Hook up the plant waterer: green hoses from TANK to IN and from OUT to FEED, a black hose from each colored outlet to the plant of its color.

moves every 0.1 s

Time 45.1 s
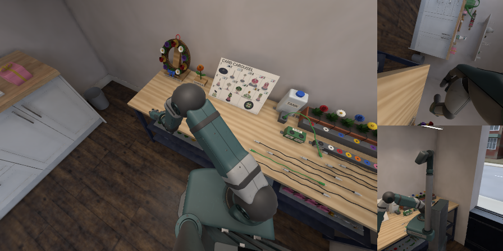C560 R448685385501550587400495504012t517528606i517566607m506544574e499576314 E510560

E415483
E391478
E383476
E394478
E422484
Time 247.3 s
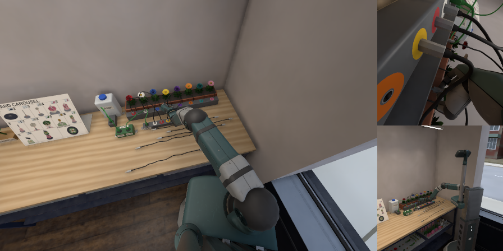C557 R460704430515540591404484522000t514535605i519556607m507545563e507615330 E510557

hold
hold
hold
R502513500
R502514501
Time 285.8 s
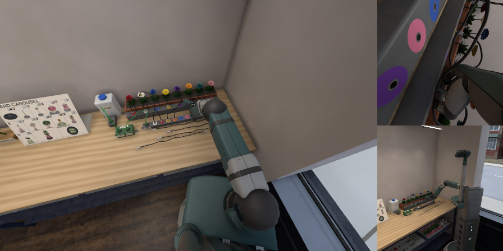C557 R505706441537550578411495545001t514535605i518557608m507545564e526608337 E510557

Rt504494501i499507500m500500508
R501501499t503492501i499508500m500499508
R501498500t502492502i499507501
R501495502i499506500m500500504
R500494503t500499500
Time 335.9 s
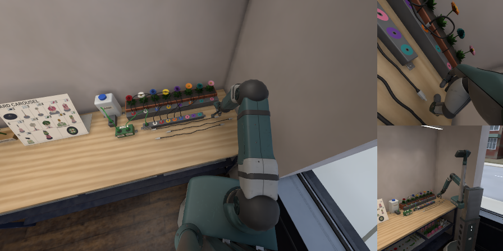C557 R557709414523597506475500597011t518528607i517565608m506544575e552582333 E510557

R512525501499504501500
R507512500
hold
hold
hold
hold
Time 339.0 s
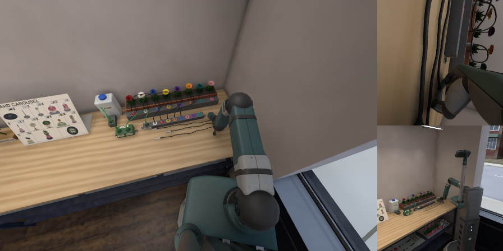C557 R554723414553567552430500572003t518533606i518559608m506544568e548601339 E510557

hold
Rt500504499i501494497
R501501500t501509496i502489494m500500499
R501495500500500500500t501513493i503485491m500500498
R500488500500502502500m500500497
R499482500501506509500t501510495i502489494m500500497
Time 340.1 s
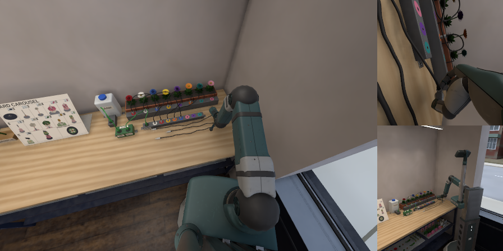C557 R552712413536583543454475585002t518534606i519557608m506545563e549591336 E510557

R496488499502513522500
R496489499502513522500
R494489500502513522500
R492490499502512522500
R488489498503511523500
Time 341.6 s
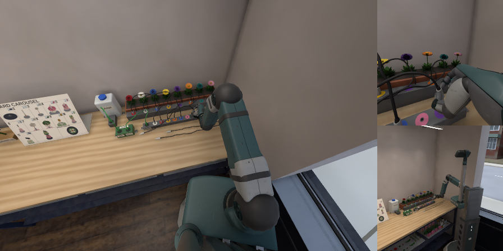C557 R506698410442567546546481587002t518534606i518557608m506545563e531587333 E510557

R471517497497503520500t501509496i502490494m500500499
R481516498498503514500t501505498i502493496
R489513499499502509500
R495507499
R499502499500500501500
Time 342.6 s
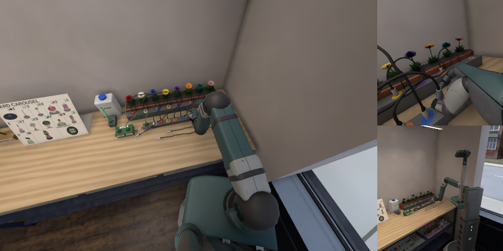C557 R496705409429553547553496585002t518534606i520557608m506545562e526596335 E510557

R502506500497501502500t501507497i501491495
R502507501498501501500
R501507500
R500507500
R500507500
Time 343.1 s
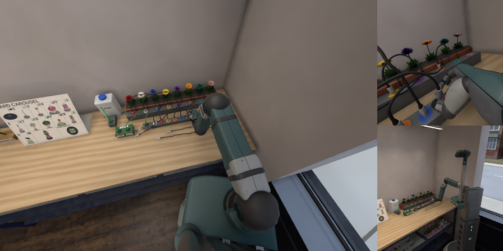C557 R496708409429553546554499584002t518534606i520557608m506545562e526599335 E510557

R500508499
R500508499
Rt501509496i501490493
Rt500511495i501488492
R500504499t500512495i501487492
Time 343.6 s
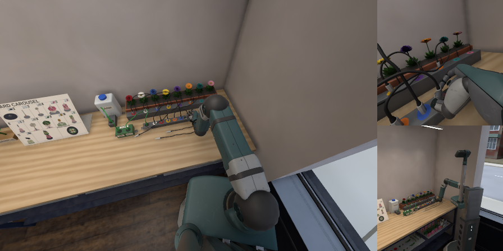C557 R496710409429553547554499584002t519534606i520557607m506545562e525601336 E510557

Rt500514494i501486491
Rt501516492i501484489
Rt501517491i502483488
R500504499t502518490i504482487
R500505498
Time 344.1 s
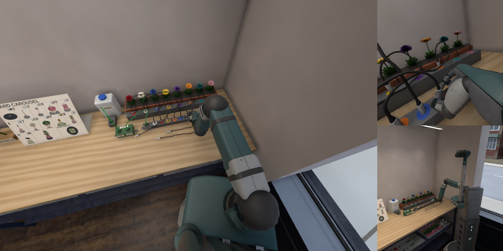C557 R496711410429553547554499584002t519534606i519557608m506545562e525602336 E510557

R500507497i504482487
R500510497
R500512496
R500514495
Rt499517491i504482488
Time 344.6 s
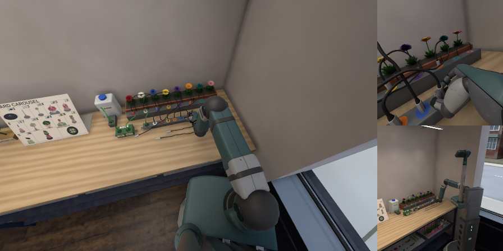C557 R496713410429553547554498584001t521535604i519557608m506545562e525604336 E510557

R501510497
hold
hold
hold
hold
R501505497
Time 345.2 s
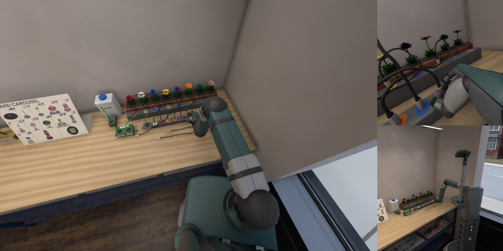C557 R496713410429553547554498584000t521536604i519557608m506545562e525604336 E510557

R501503497t499513494i503486491
R501500498t500504498i501495497
R501499499t500499500i500501500
R500499499t500497500i500503500
R500499499t500495500i500504499
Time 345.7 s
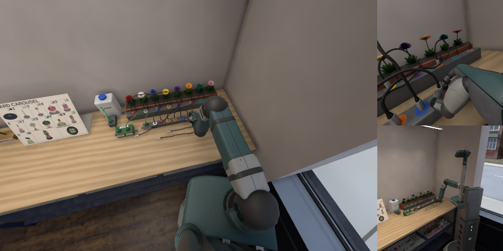C557 R496713409429554546554499584004t521533605i518560609m506545562e525603336 E510557

R500499499t498493501i499507499m500499505
R500498499t497495501i499505500m500498507
R502496498t497499501m500498508
R505493496500501500500m500500506
R510488493m500501505
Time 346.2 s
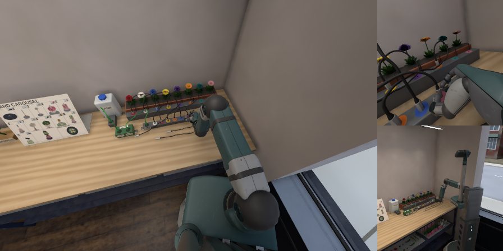C557 R497711408430553547555499584011t518528606i517565608m506543571e526601336 E510557

R516484489500502499500
R525483479500502497500
R531482468499501493500t499494500i499506500
R522477462498498489500t498485505i498517506
R508471461497493486500t498482513i497523516
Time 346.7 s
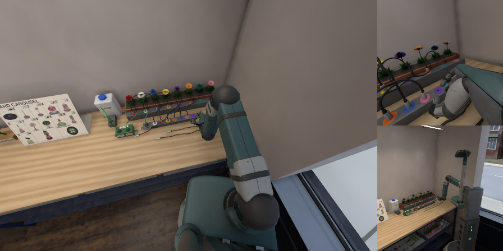C557 R509701394436561547555494583021t517522608i516573610m506544574e531586333 E510557

R485465469497488485500t498480516i499515515
R464461479498484486500t501487511
R454461485498482486500t501493505i501503502
R450465486498482487500t500498502
R446471486499480487500t500499500
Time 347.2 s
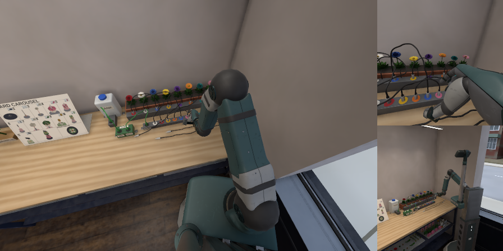C557 R493682382445579527527486595050t516502625i515591625m506544574e525561318 E510557

R442478485500479486500t499500500
R440487485500478485500
R440494484501477485500
R439499484501477486500
R439502483502478487500
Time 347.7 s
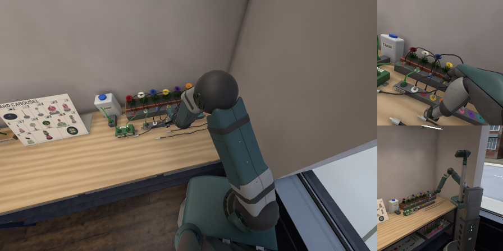C557 R463676373462592508482484597051t515502625i515592625m506544574e514556307 E510557

R439504483502477487500
R439506483503477487500
R442515484503479488500
R446525485503480489500
R453537487503483491500
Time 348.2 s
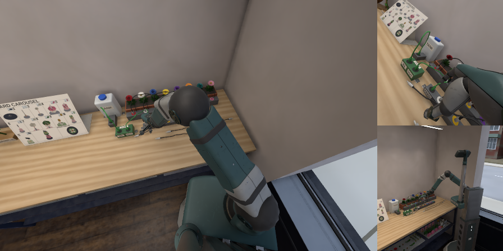C557 R432683365484599502441489580051t515502625i515592625m506544574e499565304 E510557

R461546488502486493500
R469549490502489494500
R475546493502491496500
R481536495502493497500
R488525496501495498500
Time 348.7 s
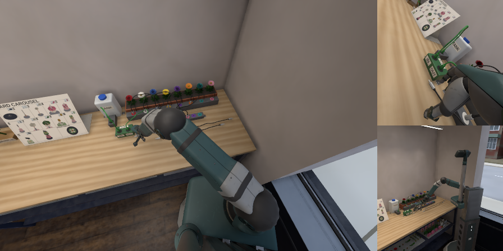C557 R417707360495600503424494565051t515502625i515592625m506544574e486587306 E510557

R494513497
hold
hold
hold
hold
R500507508500501500500
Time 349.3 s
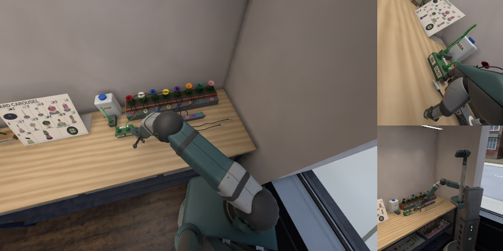C557 R415710359496600503423494564051t515502625i515592625m506544574e485591307 E510557

R499515514
R499518515500501500500
R499518512500501500500
R500514506
R501510502
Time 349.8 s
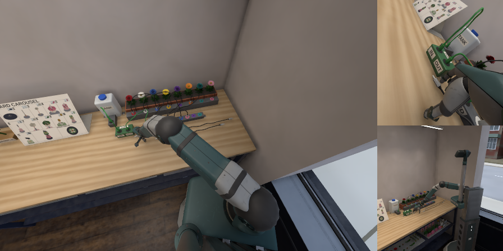C557 R414719366496600503425495565051t515502625i515592625m506544574e484601310 E510557

R502505497
R503503491
R505503485500499501500
R507503480501498500500
R507503477501497500500
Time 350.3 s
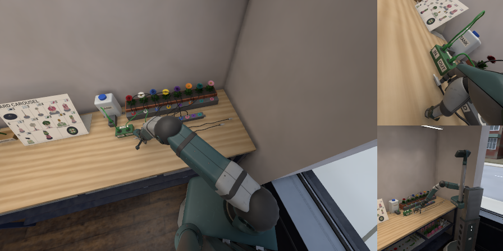C557 R416719360496600504423494564049t514504625i515592625m506544574e483598308 E510557

R507503477500498500500t502497499
R507504479500499500500
R505502482500499501500t502500499i500496497
R503496490t502507494i500487483
R500490499499502501500t502512485i501487483
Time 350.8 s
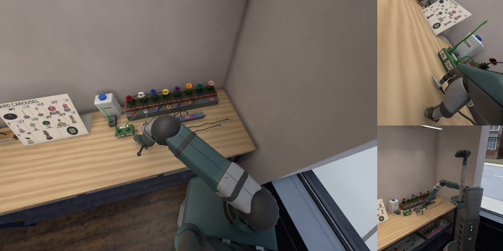C557 R419719351495600504422494562043t516506623i515584620m506544574e483593305 E510557

R497486506496506502500t500510484i501491488
R495487510494509503500t500509489i501491497
R493491512492511504500t500510495i501488499
R494495511492512504500t501510499i501495500
R495500510493510504500t501508500i500498500
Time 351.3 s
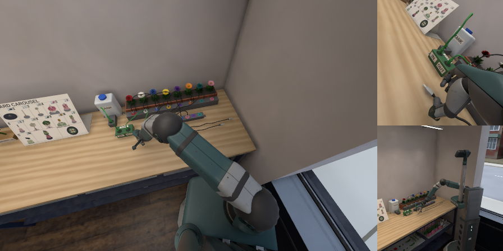C557 R415713356489599493434498575017t516524607i517567608m506544574e484592306 E510557

R496502508495508503500t500501499i501496498m500500499
Rt500497500i500497500m500500501
R500501501t500501500m500500501
R501500500500500500500
Ri500498499
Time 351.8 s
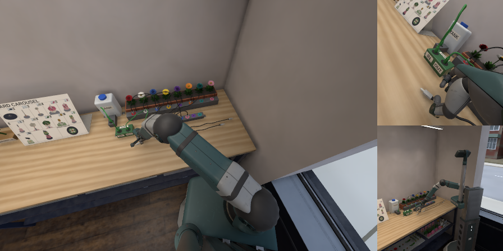C557 R414714358486598490439500580013t517527607i517565608m506544574e484594307 E510557

Rt501507497i502492496m500500498
R500500500t501501500i500501500m500500499
Ri499503501m500500501
Rt500498501i499504502m500500501
hold
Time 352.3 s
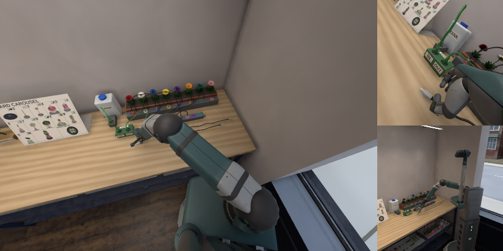C557 R414714358486598490439500580010t518529606i518565608m506543574e484594307 E510557

hold
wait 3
R498509497498504503500
R497518495496507505500
R497520495497506505500
R498517497498504503500t500505500i500495500
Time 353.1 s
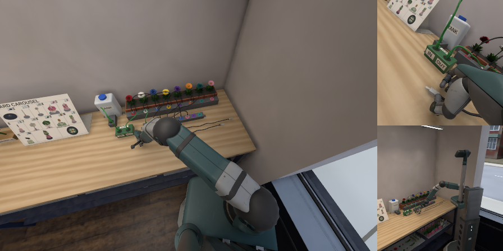C557 R413721356480597487446500584010t518529606i518565608m506543574e483599307 E510557

R499513498499502502500
R500509499i501495500
R500505499i501495500
Rt500501500i501495500
R501501500t500498499i500499499
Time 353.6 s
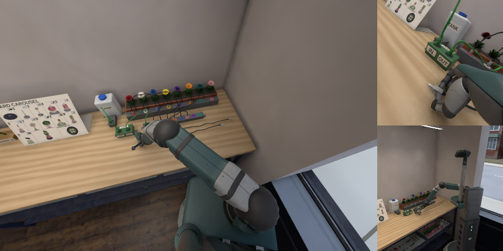C557 R412724355478597486447500585003t518533607i519558608m506543574e482603308 E510557

Rt500499499m500500497
Rt500501499i500498499
Rt500503500m500500497
R500501499m500500497
R500501499500501501500
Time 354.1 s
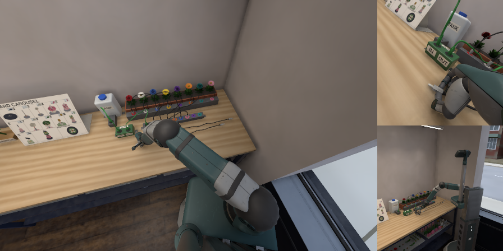C557 R412724355478597487447500585003t517533606i518558608m506544570e482603308 E510557

R501501500498507506500m500500498
R502502501496513513500
R503502502495515516500
R503503502495515517500
R502503502494515518500
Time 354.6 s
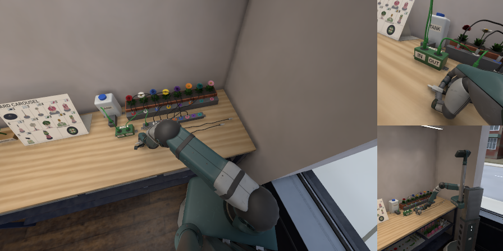C557 R412724356451587488469496595002t518534606i518559608m506544568e482604309 E510557

R502503502494515518500
R502503502494514518500
R502503502494512517500
R502503502496507511500
hold
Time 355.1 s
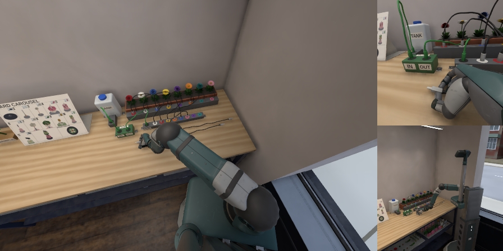C557 R412724357429570492489500599002t518533606i518558608m506544568e483609309 E510557

hold
hold
Rt500503499i501496499
R500501500t500507497i501492496
R500495500t501513494i502487493m500501499
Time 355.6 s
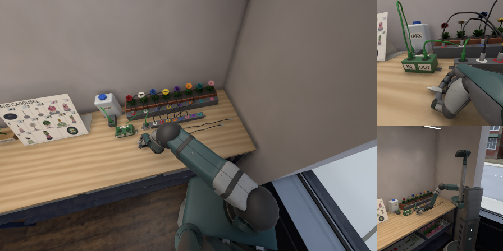C557 R412724357429570492489500599002t518534606i519557608m506544568e483609309 E510557

R501487500500500500500t501515492i503486491m500500497
R505474503501500499500i502486492m500500497
R509463506503500498500m500500497
R514454510505499497500m500501498
R520448514507499495500m500501498
